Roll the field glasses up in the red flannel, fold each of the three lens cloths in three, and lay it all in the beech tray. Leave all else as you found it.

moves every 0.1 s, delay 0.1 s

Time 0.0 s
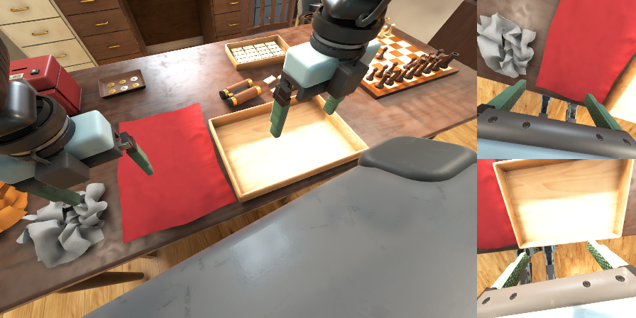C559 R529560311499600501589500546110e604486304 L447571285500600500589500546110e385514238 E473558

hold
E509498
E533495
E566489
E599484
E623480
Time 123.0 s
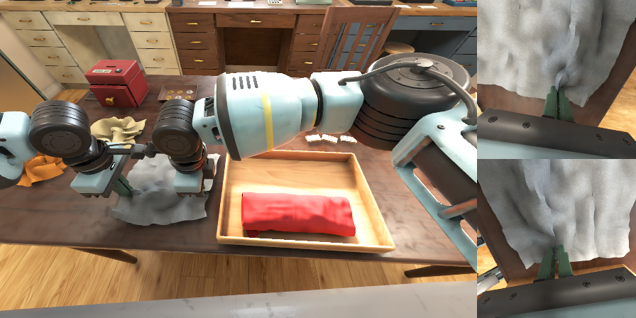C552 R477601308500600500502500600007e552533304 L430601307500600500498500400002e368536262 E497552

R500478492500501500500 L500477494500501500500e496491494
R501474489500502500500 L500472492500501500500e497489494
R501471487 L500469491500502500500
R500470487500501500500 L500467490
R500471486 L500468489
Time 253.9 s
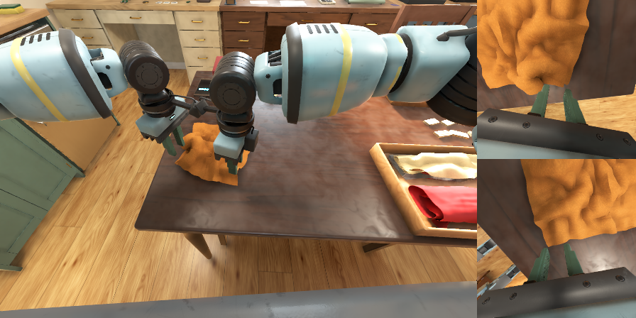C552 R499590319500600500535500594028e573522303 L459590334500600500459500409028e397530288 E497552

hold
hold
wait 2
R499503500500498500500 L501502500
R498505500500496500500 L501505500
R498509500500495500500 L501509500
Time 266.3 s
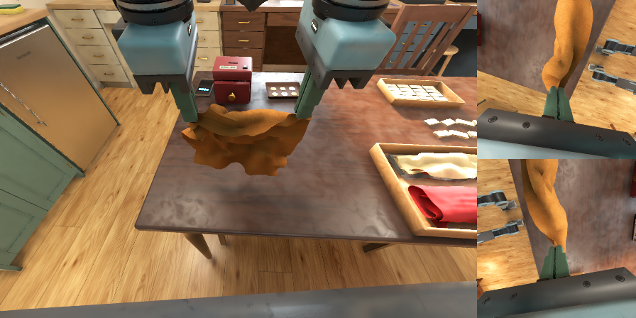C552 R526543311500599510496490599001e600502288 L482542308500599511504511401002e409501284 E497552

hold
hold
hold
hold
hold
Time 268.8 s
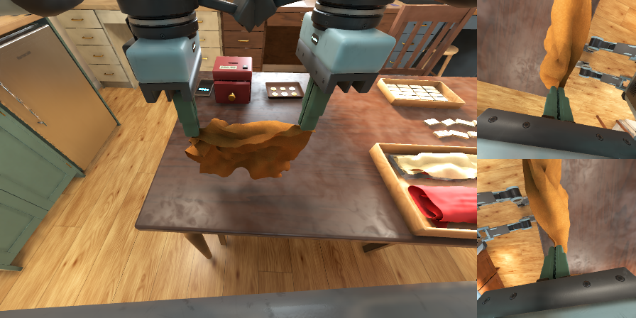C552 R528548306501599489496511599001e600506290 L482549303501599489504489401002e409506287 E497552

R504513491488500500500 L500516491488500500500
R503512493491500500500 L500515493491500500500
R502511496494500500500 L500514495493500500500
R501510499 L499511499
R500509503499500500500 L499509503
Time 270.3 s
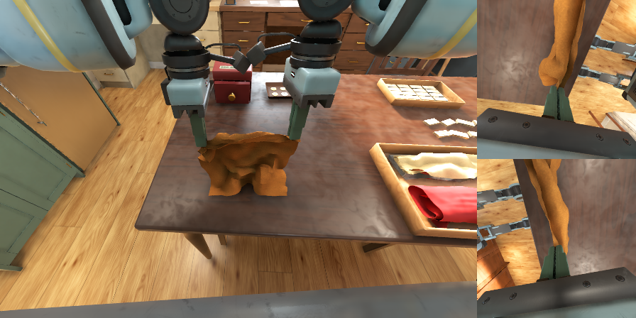C552 R529565321501598481496519598001e596516295 L482567318501598481504481402002e413518293 E497552

R499516525509500501500 L498515524509500501500
R499517524510499501500e499503501 L498515525510500501500e502500501
R499518525511500500500 L499515525511500500500
R499518526513500500500 L499516525513500500500
R499519525513500501500 L498518526513500501500
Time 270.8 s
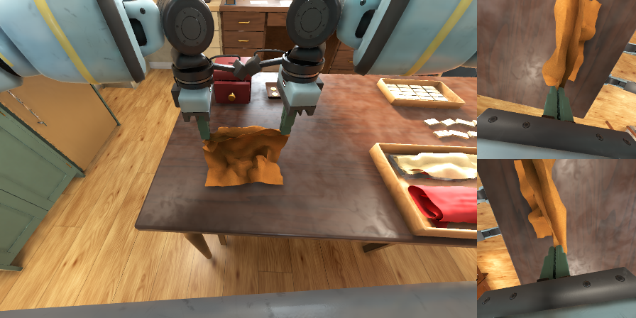C552 R529573333501600498496502600001e595519297 L481574330500600498504498400002e414519293 E497552

R500517524513500501500 L499516525513500501500
R500514520511500501500 L500513519511500500500
R499510513508500501500 L499509512508500500500
R499505506 L499504507
hold
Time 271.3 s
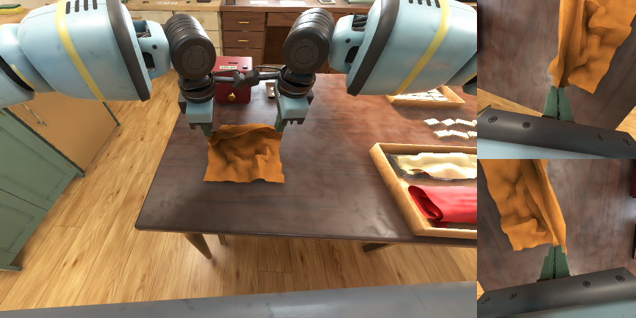C552 R528581343499599517496483598001e596523297 L481581340500599517504517401002e414523294 E497552

L500500500
hold
hold
R501501502502501500500 L500501502502500500500
R501503504504502500500 L501502506504501500500
R502506507506503500500 L501505512506503500500
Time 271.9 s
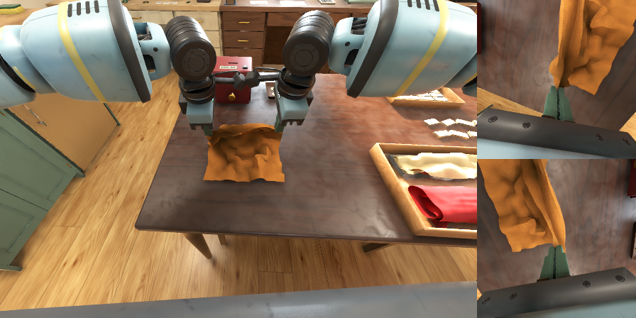C552 R529581344499598520497480598001e596523297 L481582342500598520503520402002e414523294 E497552

R503509510509503500500e502499499 L502507517509504500500e501499500
R503510512511503500500 L502509518511504500500e501501501
R502509511512503500500 L502508516512503500500
R501510510511502500500 L501509514512502500500
R501510509511501500500 L501509511512501500500
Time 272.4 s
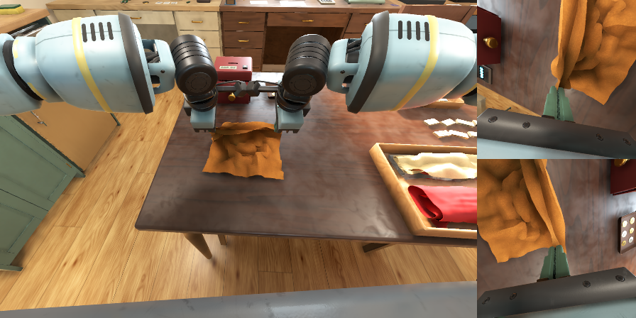C552 R530586349501593536502464593001e597524297 L482585350501593536498536407002e414524294 E497552

R501510508511500500500 L500509508511500500500
R501509506510500500500 L500509506510500500500
R500508503509500500500 L500509504509500500500
R500508500508500499500 L500508501509500500500
R501508498508501499500 L500507498508500500500
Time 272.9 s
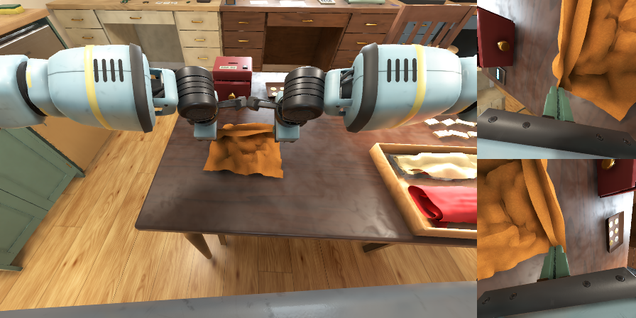C552 R530591353501585553502447585001e599527296 L482590353502585553498553415002e412527294 E497552

R500508497507501500500 L499508496506500500500
R500507496505500500500 L499507496505500500500
R500506495503500500500 L500506495504500500500e500500500
R500506495501500500500 L500505495501500500500
R501505494498500500500 L500504494498500500500
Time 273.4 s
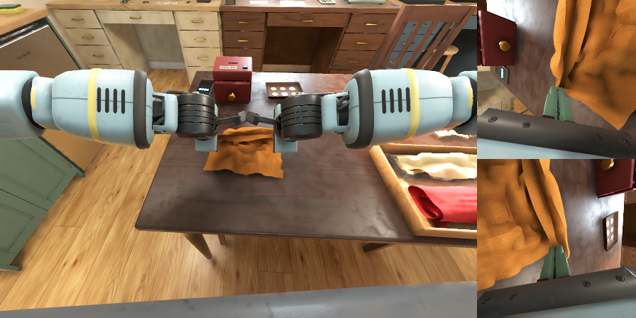C552 R530595350502579561502439579001e600530297 L482594351502579561498561421002e411529294 E497552

R500504493494500500500e499495500 L499505493494500500500
R500504492491500500500 L499505492491500500500
R500504492489500500500 L500503492489500500500
R500503492488500500500 L500502492488499500500
R500502493488500500500 L500503492487500501500
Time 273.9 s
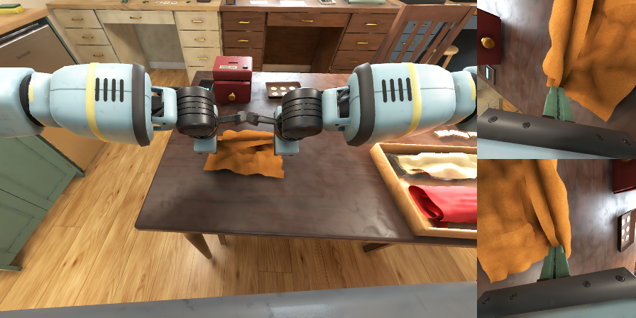C552 R530597346501588547502453588001e599529297 L482596347502588547498547412002e411529294 E497552

R499502493487500500500 L499503492486500501500
R500502493485500500500 L499502492486500501500
R500502493484500500500 L500502492485500501500
R500501493484500500500 L500501492484500500500
R500501493485500501500 L500501493484500500500e509503503
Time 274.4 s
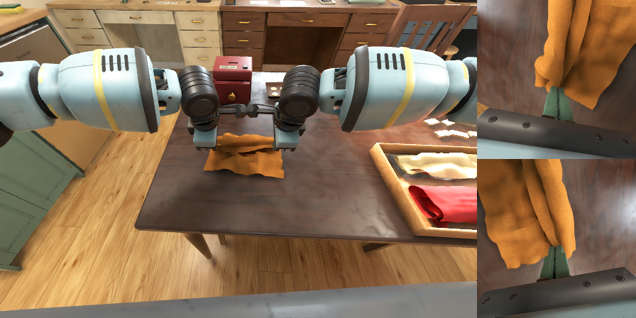C552 R530598342501597524502476597001e597529297 L482597343501597524497524403002e414529295 E497552

R499501495488500501500 L500501494487500500500e508500502
R500501497492500500500 L500501496492500500500e506502502
R500500498495500500500 L499500498495500500500e503502501
hold
hold
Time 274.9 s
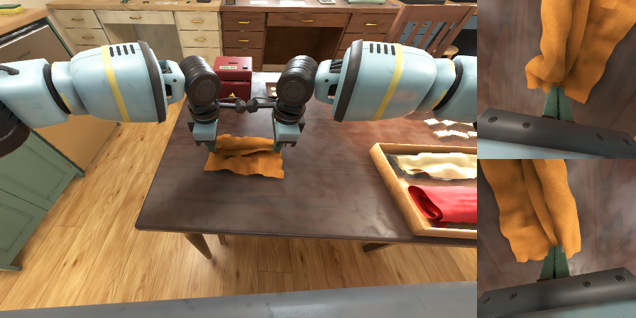C552 R530598340500600507502493600001e595531299 L482598341501600507497507400002e417531296 E497552

hold
hold
R501499500500501499500 L500500502
R501499501499502499500 L501499504499501501500
R501498502498502500500 L502498505498502501500
R501498502498503501500 L502498506498503500500
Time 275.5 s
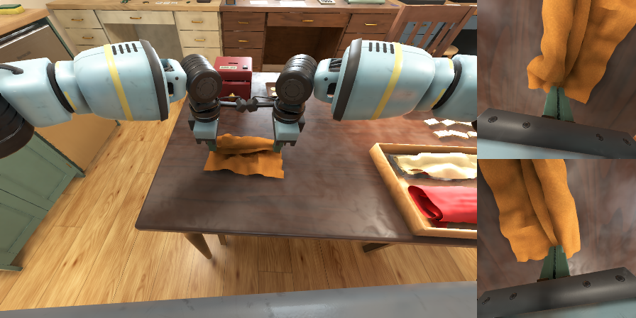C552 R530598341501600506504494600001e595530299 L482597342500600506496506400002e418531296 E497552

R501500502498503500500 L501500507498503500500
R501502501497503500500 L501502506498503500500
R500503501497503500500 L501503506498503500500
R500503502498503500500 L500504506498503500500
R500504501499502500500 L500505505498503500500
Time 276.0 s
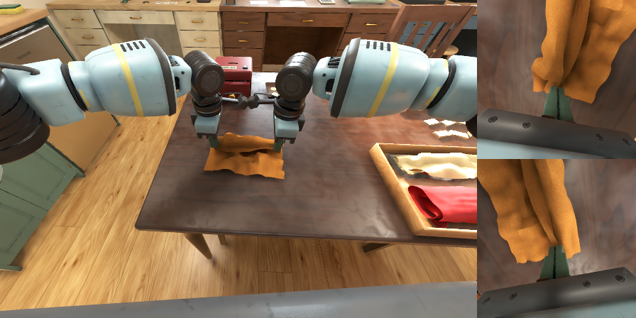C552 R530599341500600501510499599001e594531299 L483598345500600502490502400002e422533297 E497552

R500506501499502500500 L500505503
R500507501 L500506501
R500507500 L500507500500501501500
L500505500
R501502500 L500502500500500500500
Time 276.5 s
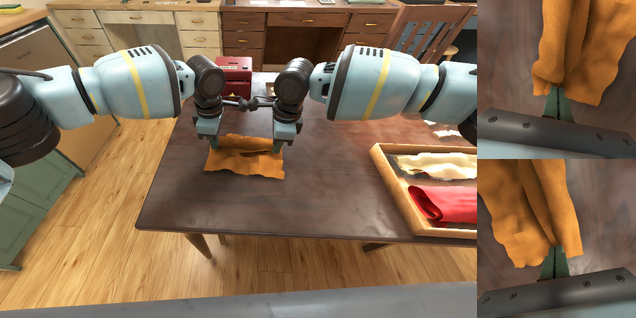C552 R530602342500600500512500599001e593533300 L483601346500600500487500401002e424535298 E497552

hold
hold
R500503500 L500503500
R500507500 L500505500
R500507500 L500506500
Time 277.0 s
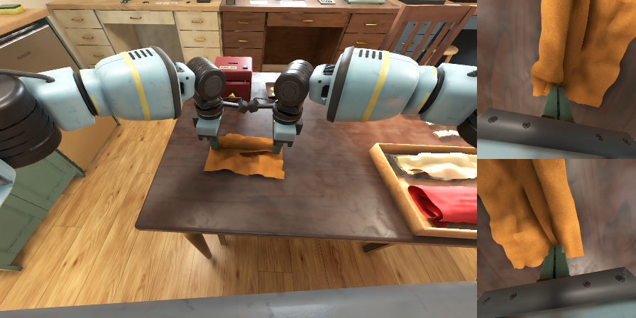C552 R530603342500600500512500599001e593534300 L483602346500600500488500401002e424536298 E497552

R500505500500500500510e498499501 L500505501500500500510
L500505502
R500503501500500500515 L500504504499500500513
L500504505
R501503502499500500507 L500504504500500501506
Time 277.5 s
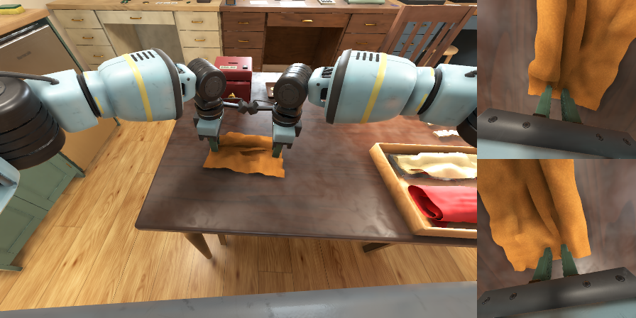C552 R530604342500600501512499599017e592534300 L483603347501600500488500401018e424537298 E497552

R501503503 L500504503
R500503503500500500507 L500503503500500500507
R500503504 L500503504
R501503504500500500506 L500504504499500500507
R501503504 L501503504
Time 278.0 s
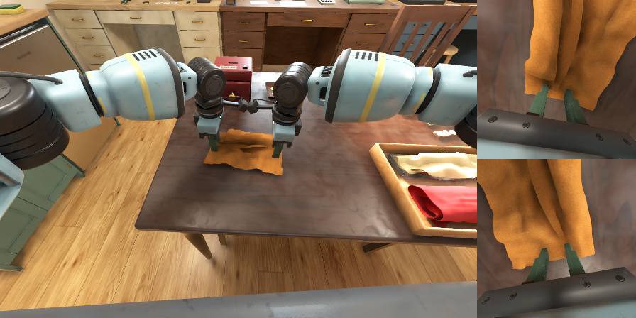C552 R530604343500600501512500599036e592534300 L483603349500600501488501401036e426537298 E497552

R501503504499500500507 L501503504499500500506
R501503505 L500504504
R501503505500500500506 L500504504500500501507
R500503504 L500504504
R500503504500500500507 L501503504499500500507
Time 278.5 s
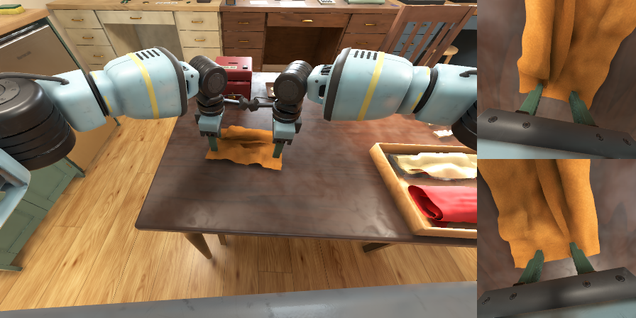C552 R531604345500600501512500599049e591534301 L483603351500600501488501401049e428537299 E497552

R500503504 L501503504
R501502504 L500503503
R501502504 L500503502
R500500503 L500502502
R499496501 L500498502
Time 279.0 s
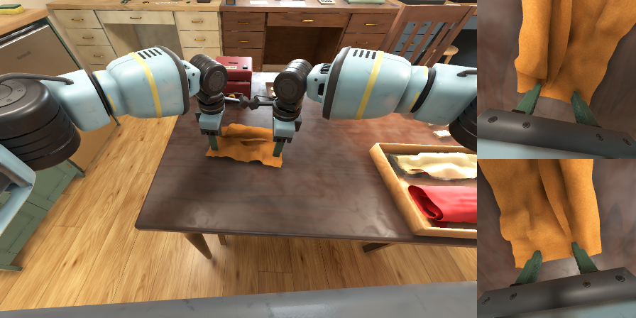C552 R531604347500600501512499599056e591534301 L484603353501600500488500401056e429538299 E497552

R499491501 L500493501
R500485500 L500487499e499489499
R500483498500500500496 L500484498500500500496
R498487496 L500487495
R497492494500500500497 L501491492500500500493
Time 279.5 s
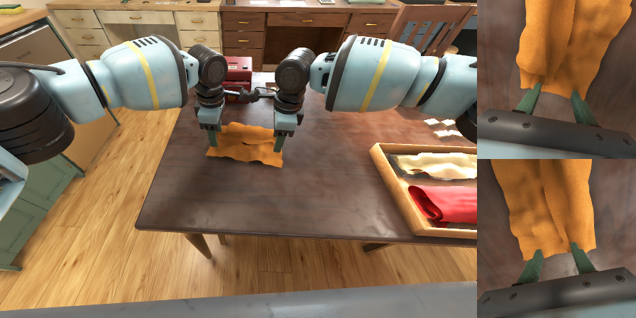C552 R531598346500600500512500599052e591532300 L484597352500600500488500401052e429534298 E497552

R496493492 L501493490
R495493489499500500497 L502493488500500500497
R494497487 L502496486
R495501486500500500496e502497499 L501500486500500500496
R496502488e502497499 L501502489
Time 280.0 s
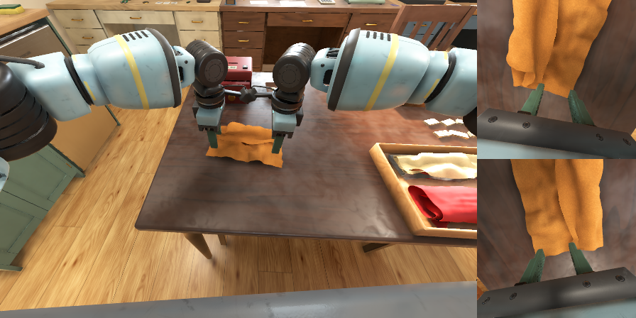C552 R528595341500600500512500599042e592530300 L484594346500600500488500401042e425532298 E497552

R497502491e502498499 L501502492
R499501495 L501502495
R500500498
hold
hold
R501501503500501500500 L501500505500499500500
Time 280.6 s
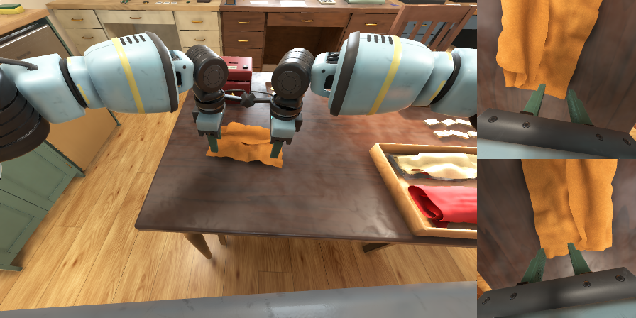C552 R527596338500600500512500599042e593529299 L485595343500600500488500401042e423532297 E497552

R502501507 L502500511
R502501509500501500500 L503501516500499500500
R502502511501502500500 L503502520500498500497
R503503512 L503502522500498500500
R504503512501502499500 L503501522500498500497
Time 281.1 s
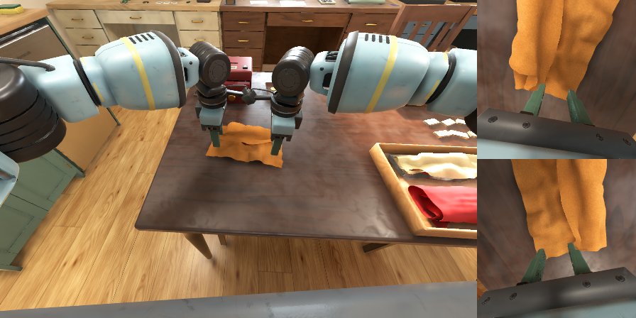C552 R528596342500600501515499599042e592530300 L486595351500600500490500400039e430534299 E497552

R503503512501502499500 L503502521501498500500
R503503511501502500500 L503503521501498500500
R502503509 L503503518
R502504508500501500500 L503503513500499501500
R501505505500501500500 L501504507
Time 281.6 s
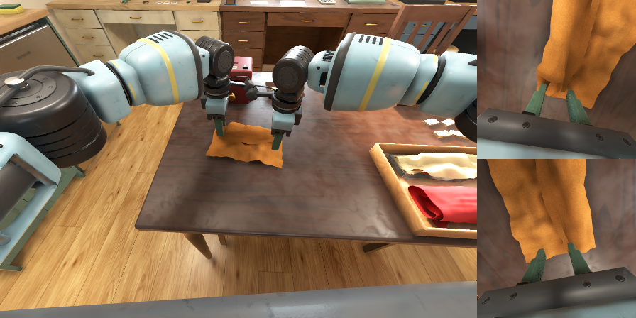C552 R530598347501600502517498598042e590531301 L487596360501600500493500400038e441537299 E497552

R500507501 L500506502
R500509500 L499509501
R500510500 L500511500
R500510500e499502500 L500511500e499503499
R500510500e499501500 L500510500501500500497e498502500
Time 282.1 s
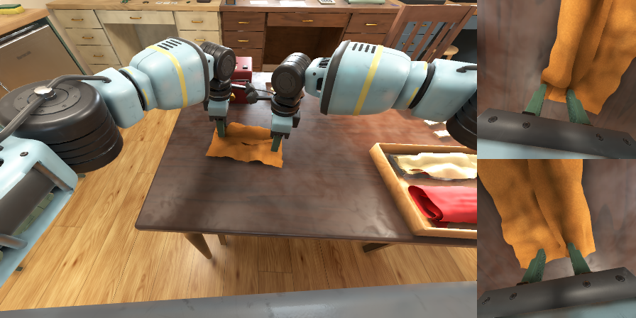C552 R530602348501600502518498598042e589534301 L488600362500600500494500400038e445539299 E497552

R500507500 L500508500501500500496e499502500
R500505500 L500506500
L500505500499500500503
R500505500
hold
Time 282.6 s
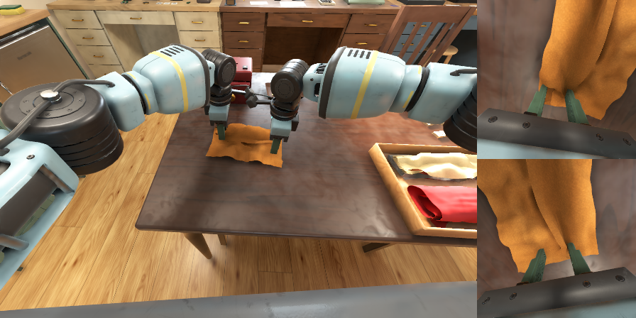C552 R530604349500600502518498598042e589534302 L488603363500600501494501400037e445540299 E497552

hold
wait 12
L500504501500500500504
L500504502500500500507
hold
L500504502500500500504
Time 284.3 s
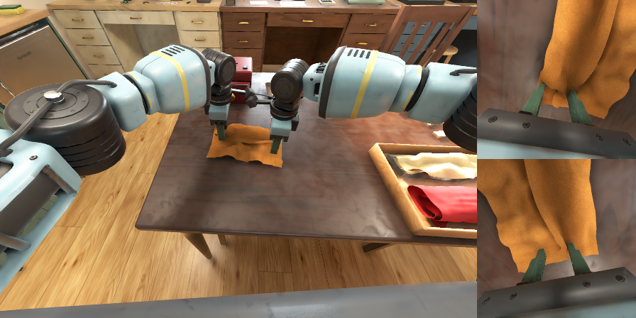C552 R530604349501600502518498598042e589534301 L488603363500600501494501400043e446541299 E497552

L500504503
L500504503500500500503
L500504503
L500504502501500500503
L500504503
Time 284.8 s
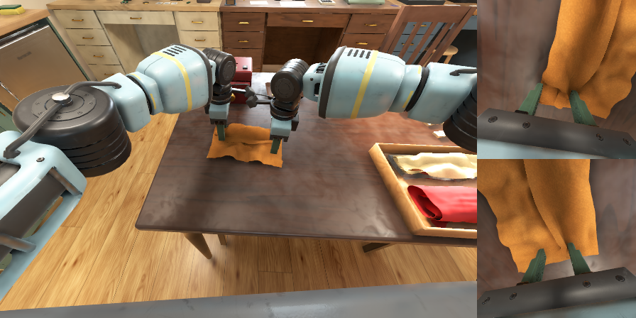C552 R530604349501600502518498598042e589534302 L488603364500600500494500400051e448541299 E497552

L500504503500500500504
L500504503
L500504503500500500503
L500504503
L500504503
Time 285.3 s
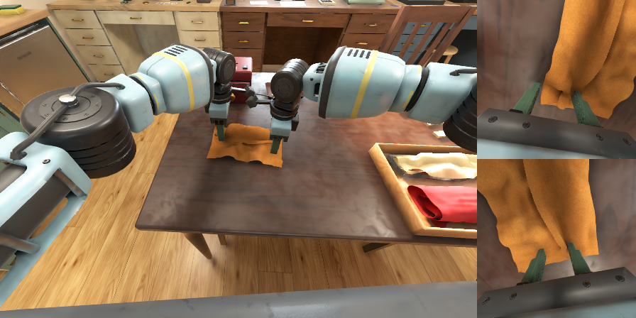C552 R530604349501600502518498598042e589534302 L488603365500600500494500400061e450542298 E497552

L500504503501500500500
hold
hold
L500501501501500500497
L500497501
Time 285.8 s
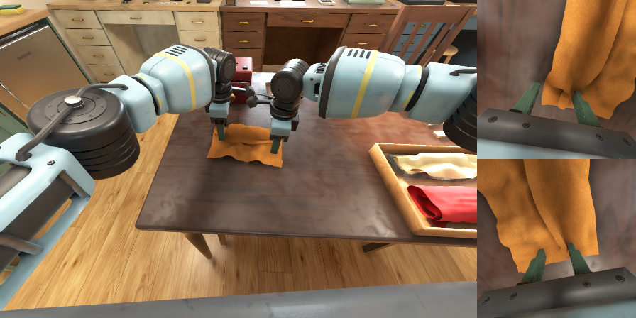C552 R530604349501600502518498598042e589534302 L488603365500600500494500400061e451542298 E497552

L500492501
L500488500500500500496
L500489499
L501492498500500500492
L501496497
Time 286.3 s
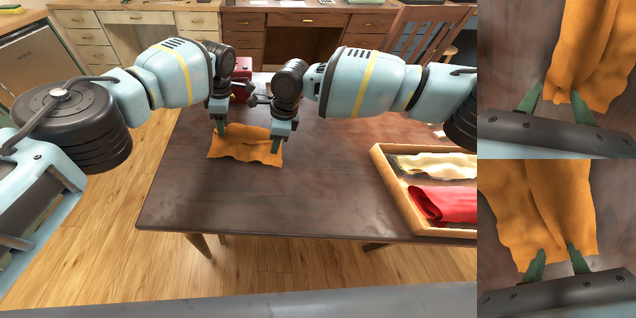C552 R530604349501600502518498598042e589534301 L488599365500600501494501400054e448539298 E497552

L500499496500500500493
L499501496
L499501496500500500493
L499501496
hold
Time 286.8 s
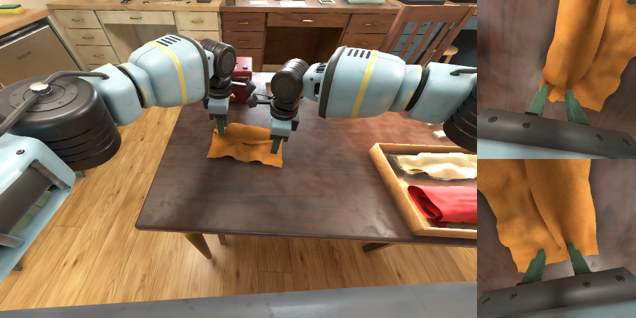C552 R530604349501600501518498598042e589534301 L488598363500600501494501400032e444538299 E497552

L501504499
L500507500
L500511500
L500512501
L500511500
